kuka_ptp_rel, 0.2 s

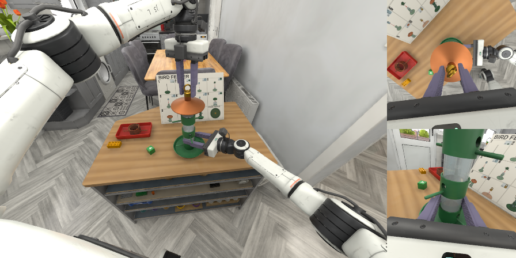R joints 52 8 -70 55 130 -30 -86, 587 167 793, 26 93 -26, 96 -27 0, 55. L joints 110 16 -92 48 -78 106 -158, 587 168 1039, 0 0 -100, -19 -98 0, 37. Torso joints 288. Head 16 42. Camera 150 22 1264, 72 20 -67, 27 -96 0

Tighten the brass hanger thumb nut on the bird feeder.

R: PTP_REL {A1 -0.01, A2 0.03, A3 0.00, A4 0.05, A5 0.00, A6 0.02, A7 0.01}
R: GRIP(44.1)
L: PTP_REL {A1 -0.01, A2 -0.19, A3 0.09, A4 -0.43, A5 -0.14, A6 0.11, A7 -2.64}
L: GRIP(40.8)
